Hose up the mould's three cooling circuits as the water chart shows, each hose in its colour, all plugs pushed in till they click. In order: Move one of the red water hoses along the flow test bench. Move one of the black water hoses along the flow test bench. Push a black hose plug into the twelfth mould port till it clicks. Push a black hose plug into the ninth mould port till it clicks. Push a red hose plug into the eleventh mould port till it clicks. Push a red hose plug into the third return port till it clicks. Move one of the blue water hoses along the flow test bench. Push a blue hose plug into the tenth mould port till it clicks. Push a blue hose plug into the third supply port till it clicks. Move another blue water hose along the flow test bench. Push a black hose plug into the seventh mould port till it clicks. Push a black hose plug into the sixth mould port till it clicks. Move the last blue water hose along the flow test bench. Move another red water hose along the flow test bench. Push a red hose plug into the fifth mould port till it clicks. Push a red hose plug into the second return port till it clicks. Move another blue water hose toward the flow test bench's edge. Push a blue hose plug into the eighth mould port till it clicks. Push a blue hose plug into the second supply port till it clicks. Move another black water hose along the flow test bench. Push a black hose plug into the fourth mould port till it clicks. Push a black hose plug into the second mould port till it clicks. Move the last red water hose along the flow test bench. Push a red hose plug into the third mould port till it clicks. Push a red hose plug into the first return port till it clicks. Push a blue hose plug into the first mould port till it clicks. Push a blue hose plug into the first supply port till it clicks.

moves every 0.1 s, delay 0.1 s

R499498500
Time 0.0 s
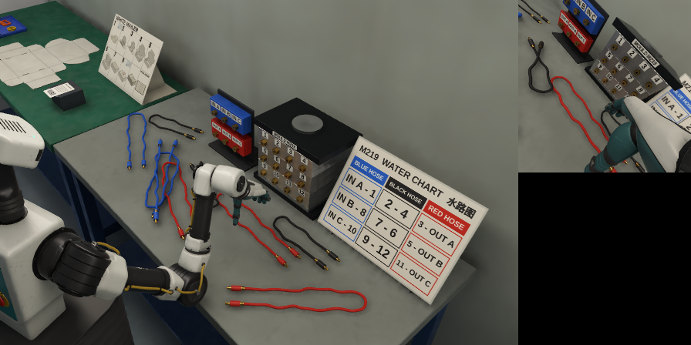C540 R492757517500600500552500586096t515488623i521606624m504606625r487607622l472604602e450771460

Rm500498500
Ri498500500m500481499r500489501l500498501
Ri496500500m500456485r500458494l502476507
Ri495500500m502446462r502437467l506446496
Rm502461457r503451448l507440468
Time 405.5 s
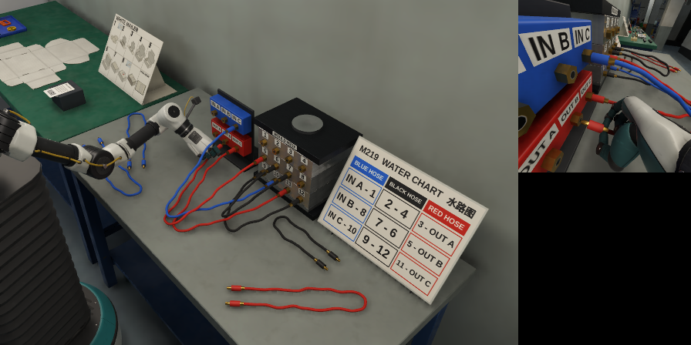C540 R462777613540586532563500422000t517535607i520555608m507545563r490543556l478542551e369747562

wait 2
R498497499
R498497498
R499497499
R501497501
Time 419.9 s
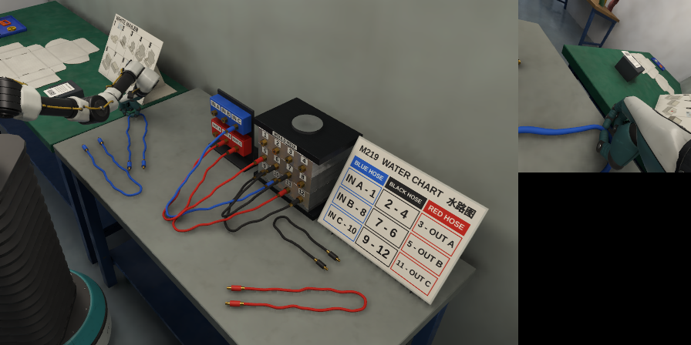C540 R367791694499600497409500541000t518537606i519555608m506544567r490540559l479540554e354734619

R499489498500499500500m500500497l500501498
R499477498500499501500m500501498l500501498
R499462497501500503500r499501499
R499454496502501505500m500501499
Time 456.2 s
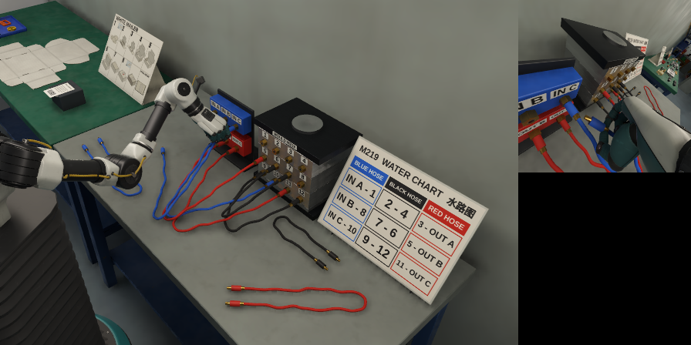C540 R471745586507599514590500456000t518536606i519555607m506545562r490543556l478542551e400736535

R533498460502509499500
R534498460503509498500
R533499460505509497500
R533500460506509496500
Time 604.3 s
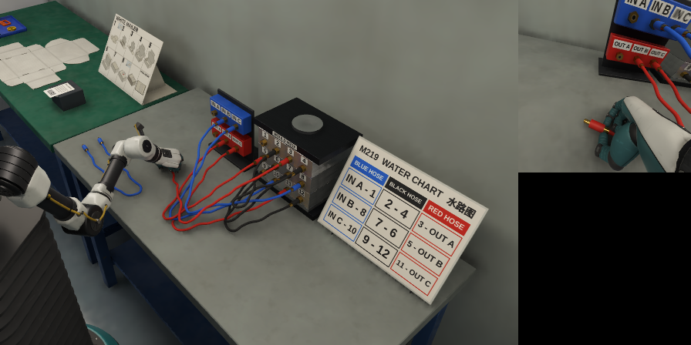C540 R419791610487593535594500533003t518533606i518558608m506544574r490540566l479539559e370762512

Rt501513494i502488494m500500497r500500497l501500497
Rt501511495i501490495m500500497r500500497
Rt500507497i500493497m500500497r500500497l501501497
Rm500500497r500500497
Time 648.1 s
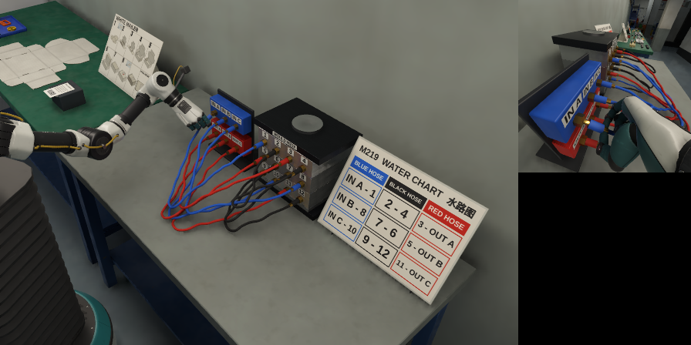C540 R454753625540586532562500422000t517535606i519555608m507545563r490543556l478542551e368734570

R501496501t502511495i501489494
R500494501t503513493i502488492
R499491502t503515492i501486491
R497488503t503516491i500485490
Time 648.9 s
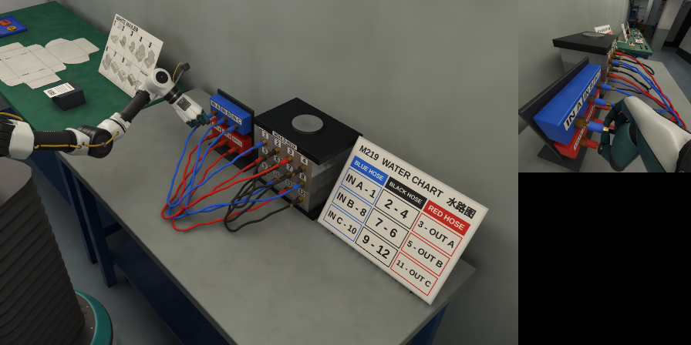C540 R453750625540586532562500421000t515537606i519556609m507545563r490543556l478542551e368733571

hold
hold
R500494502
hold
hold
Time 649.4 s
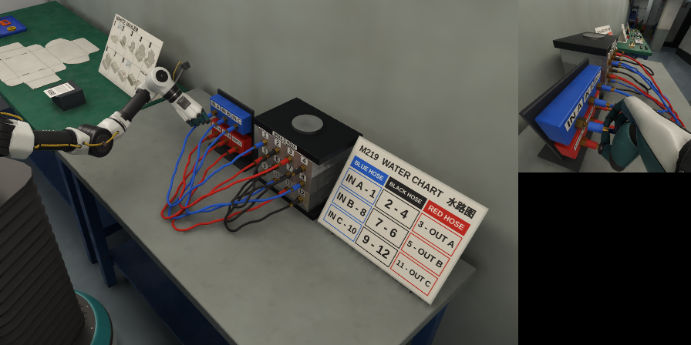C540 R453749625540586531562500421000t515537606i518556609m507545563r490543556l478542551e368732572

hold
R498493503
R497492504
R499492506
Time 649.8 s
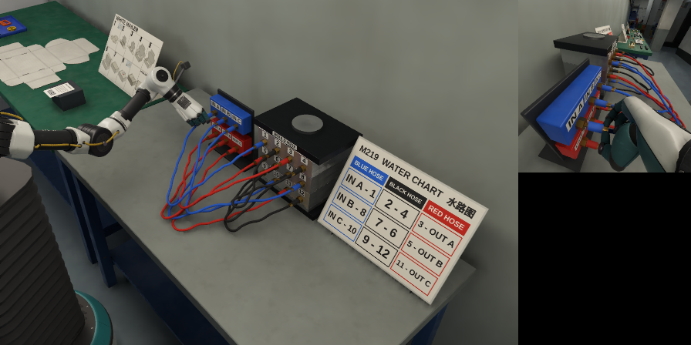C540 R453749626540586531562500421000t515537606i518556609m507545563r490543556l478542551e368732572

R501494508
R503494510t505518490i505480486
R505494512
R505494513
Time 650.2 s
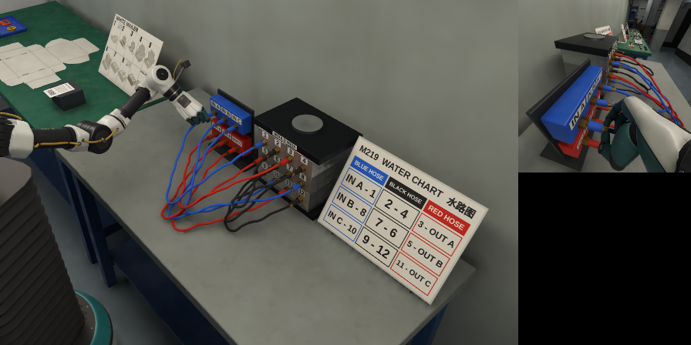C540 R454748627540586531561500421000t515538605i518557610m507545563r490543556l478542551e368728574

R504494512
R505494512
hold
R504495507
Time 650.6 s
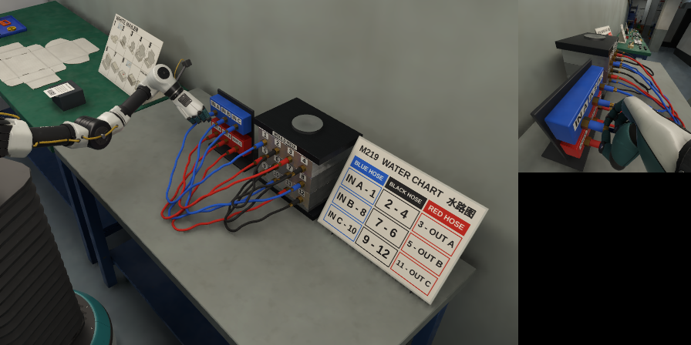C540 R454749628540586531561500421000t514539605i518558610m507545563r490543556l478542551e368727575

R502495504
R502495503
hold
hold
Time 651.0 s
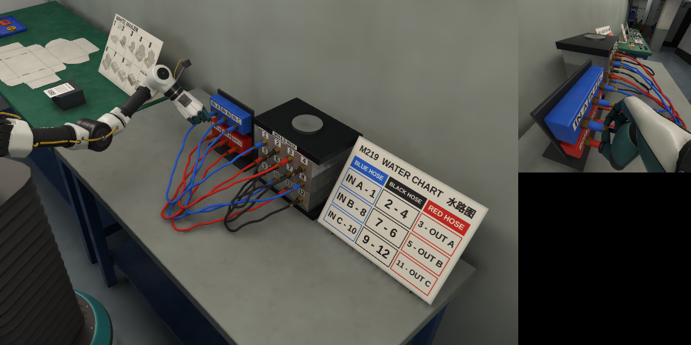C540 R454749627540586531561500421000t515539605i518558610m507545563r490543556l478542551e368729574

R500496502t505516490
R499497500t504510494i503486490m500500502r500499502l500499501
R498497499t503497500i501501496m500499506r500498506l501499503
R497494499t501488501i499511498m500497509l501498507
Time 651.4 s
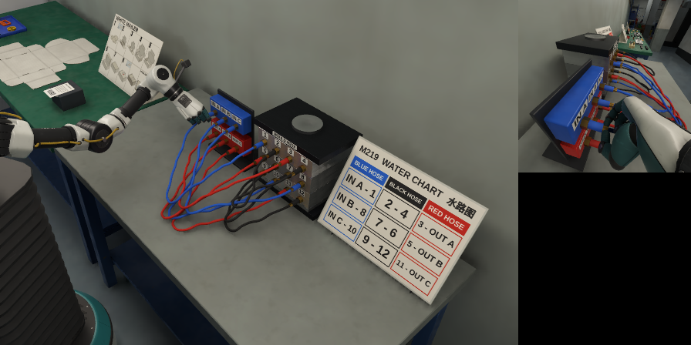C540 R454749627540586532562500421000t516538605i519557610m507545564r490542557l478541551e368730573

R493483496501499500500t500487502i498512498m500499509r500499504l500499504
R488473492500497500500t501488503i498511500r500500503
R480469489500494500500t500495500i499504500r500500502l500500502
R473469487500490500500i500500501r500500502
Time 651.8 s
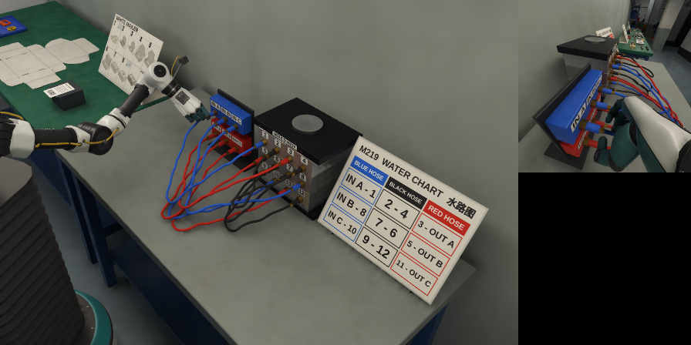C540 R451742626539586533564500423018t517524607i517571607m507543574r490540563l478540556e368733571

R467472487500487500500t500501499i500499500r500500502
R462476487500485500500i500499500r500500502l500500501
R457478486499485500500
R455478486499485500500
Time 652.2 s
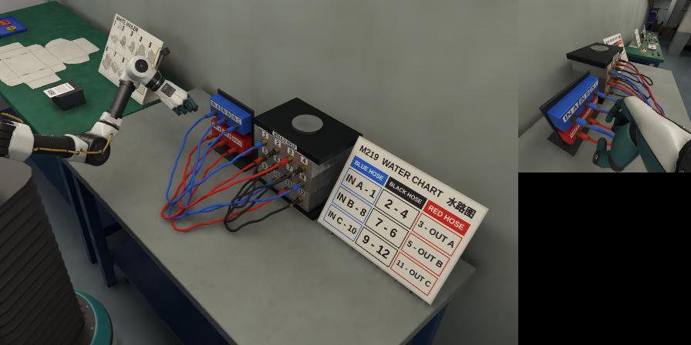C540 R437731620533585541578500437017t517524606i517570608m507543574r490540565l478540559e363742567

R458479487500487500500l501499501
R463481489500491500500
R469485491499495500500
R476488493499497501500
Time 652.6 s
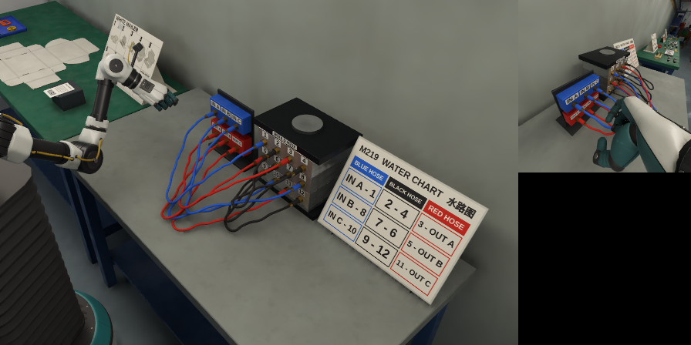C540 R420723615526585545587500450017t517525606i517570608m507543574r490540566l479539560e356746567

R487493496
hold
hold
hold
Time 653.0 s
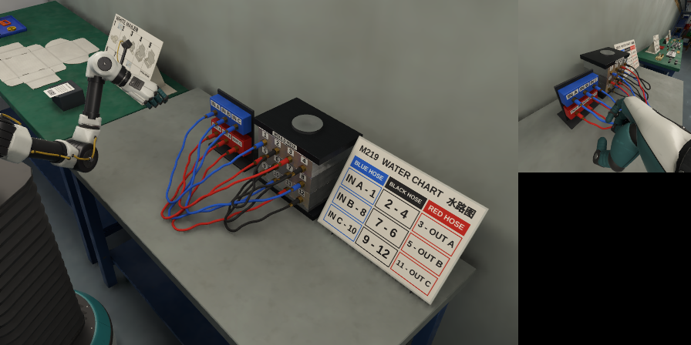C540 R416721614525586545587500451017t517525606i517570608m507543574r490540566l479539560e355745568

hold
hold
hold
hold
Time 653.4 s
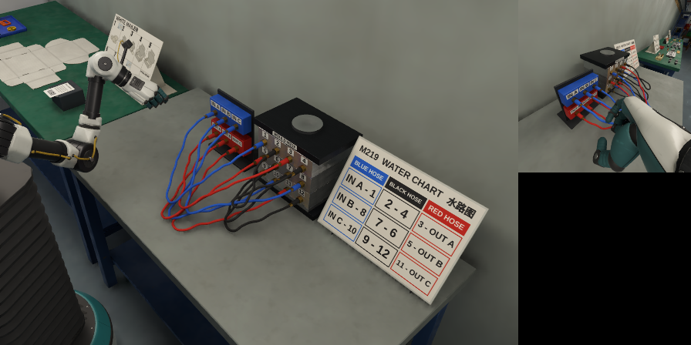C540 R416721614524586545587500451017t517525606i517570608m507543574r490540566l479539560e355745568

hold
hold
hold
hold
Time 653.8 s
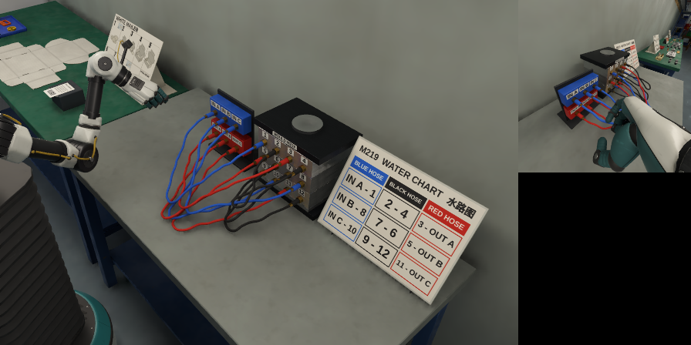C540 R416721614524586545587500451017t517525606i517570608m507543574r490540566l479539560e355745568

done
